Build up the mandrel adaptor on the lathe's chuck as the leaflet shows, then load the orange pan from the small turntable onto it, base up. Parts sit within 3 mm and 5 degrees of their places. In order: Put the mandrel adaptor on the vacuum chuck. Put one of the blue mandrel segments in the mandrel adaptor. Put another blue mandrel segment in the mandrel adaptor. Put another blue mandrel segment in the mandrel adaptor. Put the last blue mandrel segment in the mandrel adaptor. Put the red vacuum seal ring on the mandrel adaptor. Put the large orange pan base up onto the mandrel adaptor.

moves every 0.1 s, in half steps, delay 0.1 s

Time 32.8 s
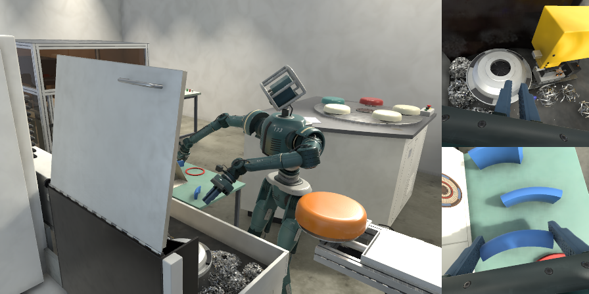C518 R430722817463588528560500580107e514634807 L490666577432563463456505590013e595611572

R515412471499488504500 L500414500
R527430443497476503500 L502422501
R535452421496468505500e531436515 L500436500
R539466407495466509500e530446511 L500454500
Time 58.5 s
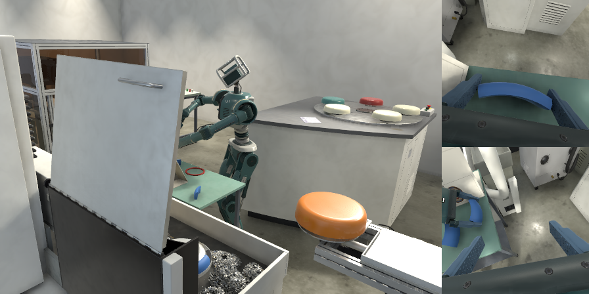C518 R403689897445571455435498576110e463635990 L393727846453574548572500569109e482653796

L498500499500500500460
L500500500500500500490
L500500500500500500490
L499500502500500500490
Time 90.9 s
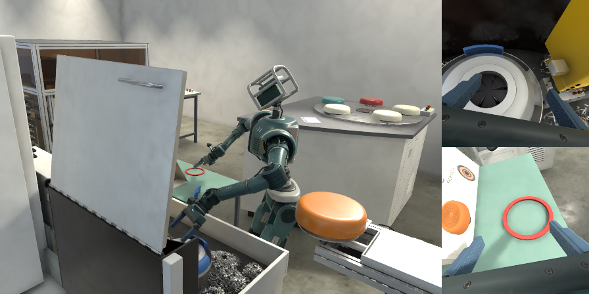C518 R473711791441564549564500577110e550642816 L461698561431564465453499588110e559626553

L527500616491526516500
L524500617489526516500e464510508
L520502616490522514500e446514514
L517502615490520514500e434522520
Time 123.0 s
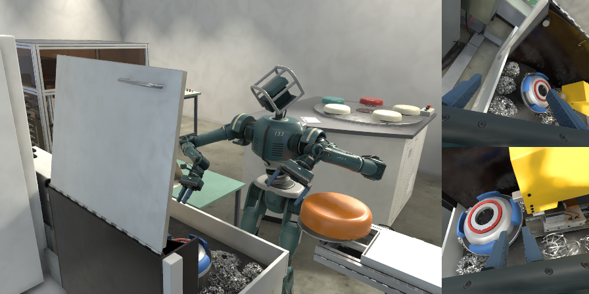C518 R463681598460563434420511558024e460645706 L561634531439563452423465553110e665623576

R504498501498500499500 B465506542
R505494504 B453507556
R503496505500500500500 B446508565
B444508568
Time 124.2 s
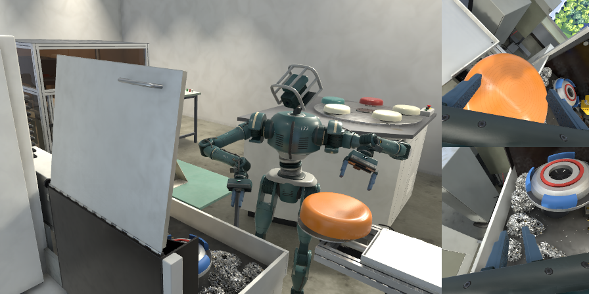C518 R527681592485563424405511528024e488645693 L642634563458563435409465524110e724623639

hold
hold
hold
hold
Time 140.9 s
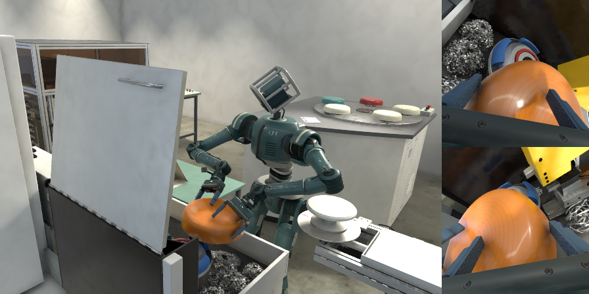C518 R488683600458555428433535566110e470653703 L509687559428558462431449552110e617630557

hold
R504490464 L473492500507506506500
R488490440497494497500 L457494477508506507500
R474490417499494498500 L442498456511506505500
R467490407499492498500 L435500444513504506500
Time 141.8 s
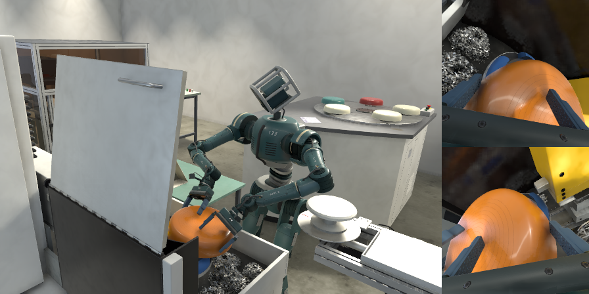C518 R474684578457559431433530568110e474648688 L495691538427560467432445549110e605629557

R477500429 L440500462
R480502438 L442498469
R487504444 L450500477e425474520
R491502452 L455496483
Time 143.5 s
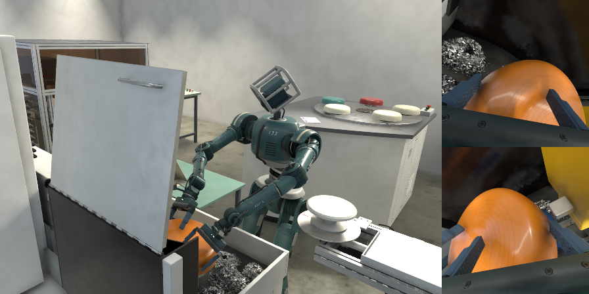C518 R459690560460565435435530570110e485644671 L480697520430566471430446546110e581629563

R511510491495494496500 L478510527
hold
L484490518
hold
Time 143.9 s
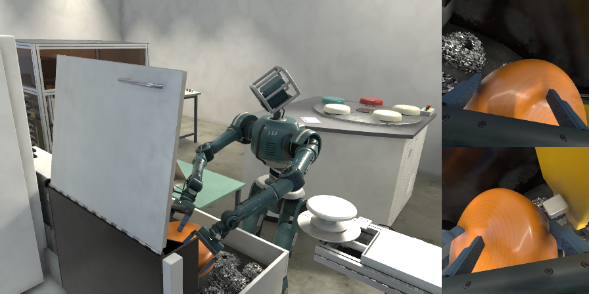C518 R458694561461566436436530571110e486645671 L478701522431567472430446546110e579633565

hold
R515502490493494494500 L481498522506502502500
R510510493494494492500 L476506524506502500500
R508516494496496493500 L473512528506502500500
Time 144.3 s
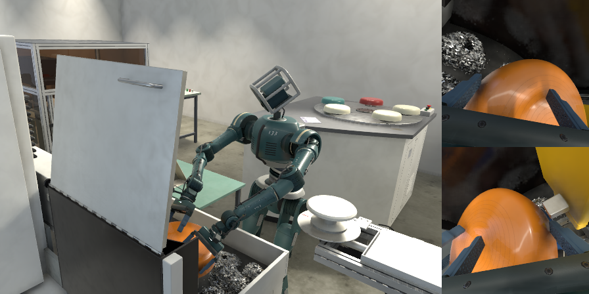C518 R458694561461566436436530570110e486646671 L478702522431567472429446546110e579634565

R509512492496496493500 L474510526506502502500
R510514493494496492500 L476510526506502502500
R511512491492496493500 L476506526504502501500
R512512493490496491500 L478504527502502499500
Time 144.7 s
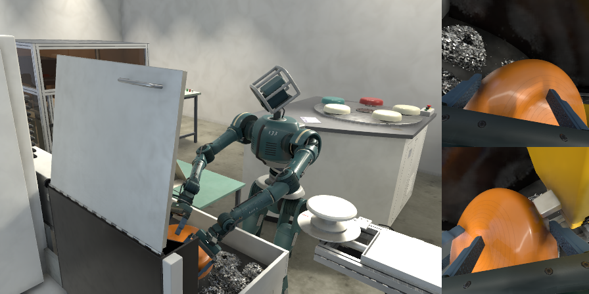C518 R455699563463568437437532571110e487648671 L476706523433569473428448546110e575638568

R513510491488494490500 L478500527499502498500
R513510491486494490500 L478498525499502498500
R514508489484494489500 L478494525497502495500
R514508489485496487500 L478496525497502495500
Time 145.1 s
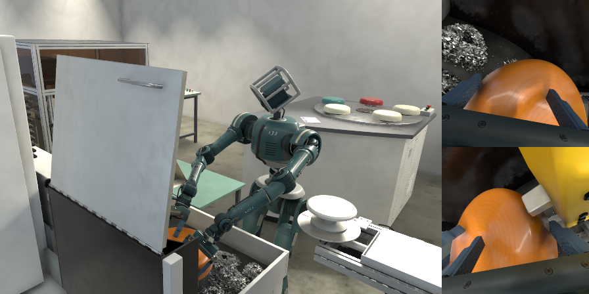C518 R454704564465568435439536570110e486650673 L474709525436571471426452547110e571638570

R514508489485496487500 L478496525497502497500
R514510489486496490500 L480500525499502498500e478492512
R514512489488494490500 L480502525501502498500
R514510487490494493500 L481506524502502501500
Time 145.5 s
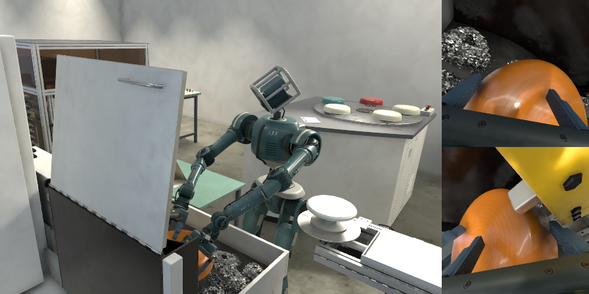C518 R453708565470566431441544568110e486653674 L473710525441574467423460550110e567637572

R514508487491496495500 L483510524503502503500
L483512524
hold
hold
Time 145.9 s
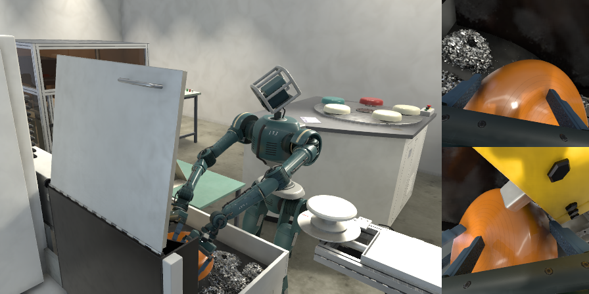C518 R453710565472565429442547566110e488654674 L473710525443574465422464551110e565637574

hold
R509502496 L488510513
R505500506 L494508505
R507492519 L508498502
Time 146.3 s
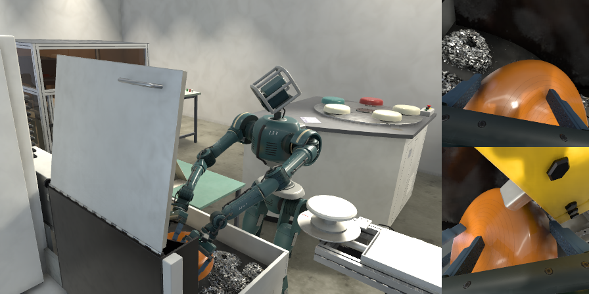C518 R453710565472565429442547566110e487655674 L473710525442574465422464551110e566637574

R509482532 L524486505506500502500
R522466546 L540464520e552442457
R536454554 L552448538e570430452
R544444565 L554442557e586442454
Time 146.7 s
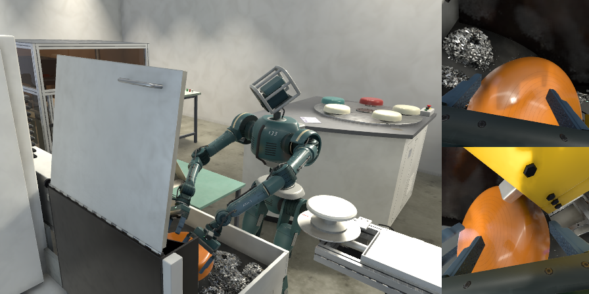C518 R456705573474563427442550564110e480656685 L479706528441574467423461551110e572631568

R545438574e456488581 L553438569e583456464
R546434580 L551432577
R546432578 L550430579
R545438574 L549438575
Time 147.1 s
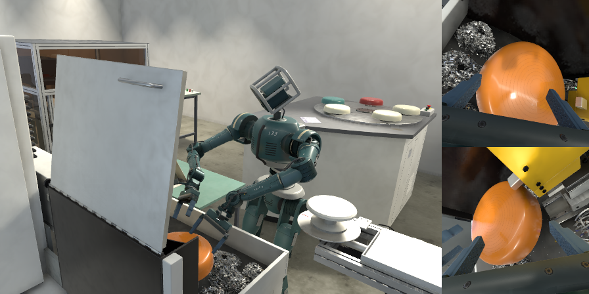C518 R465694587473563427442550564110e471654702 L489694540441574467423461550110e589620560

R541442568 L546444570
R532456555 L536456554
R524466540 L526466539
R513482520 L515482519
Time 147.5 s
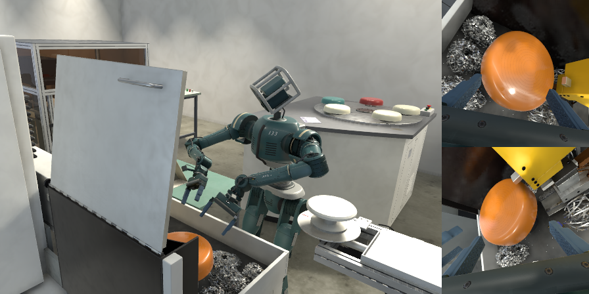C518 R474681602474563427442550564110e467651714 L499682556441574467423461550110e599614558

hold
hold
hold
L499500502
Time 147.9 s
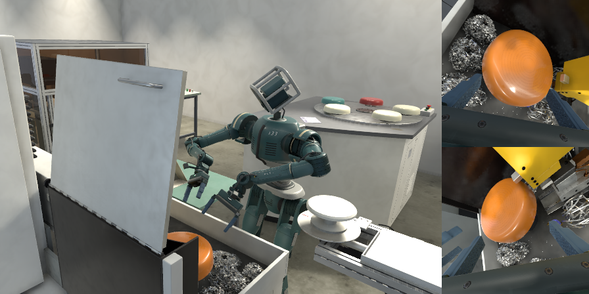C518 R475680604474563427442550564110e466650716 L500680557441574468423461550110e601613558

hold
hold
hold
hold
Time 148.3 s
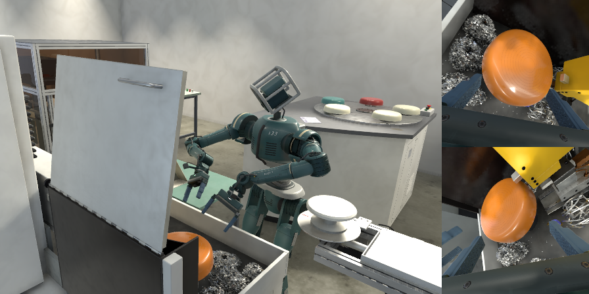C518 R475680604474563427442550564110e466650716 L500680557441574468423461550110e601613558

hold
hold
hold
hold
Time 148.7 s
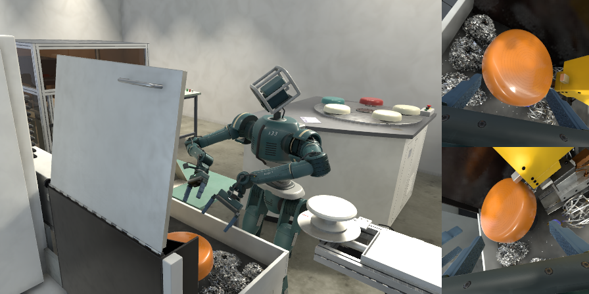C518 R475680604474563427442550564110e466650716 L500680557441574468423461550110e601613558

done
